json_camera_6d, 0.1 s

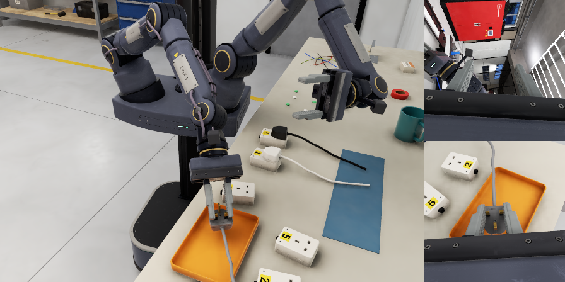R 19 154 752, 12 95 -29, -99 8 -14, 28. L 191 -91 742, -85 14 -51, 8 -92 -37, 66. Camera 613, 1 -84 -55
{"right": {"position": [0.019, 0.154, 0.752], "rotation": [0.106, -0.301, -0.948, -0.988, 0.079, -0.136], "gripper": 0.028}, "left": {"position": [0.191, -0.091, 0.742], "rotation": [0.525, 0.355, -0.774, 0.076, -0.925, -0.373], "gripper": 0.066}}

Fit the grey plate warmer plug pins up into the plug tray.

{"right": {"position": [0.019, 0.155, 0.754], "rotation": [0.106, -0.299, -0.948, -0.988, 0.080, -0.135], "gripper": 0.000}, "left": {"position": [0.191, -0.091, 0.742], "rotation": [0.525, 0.355, -0.774, 0.076, -0.925, -0.373], "gripper": 0.066}}
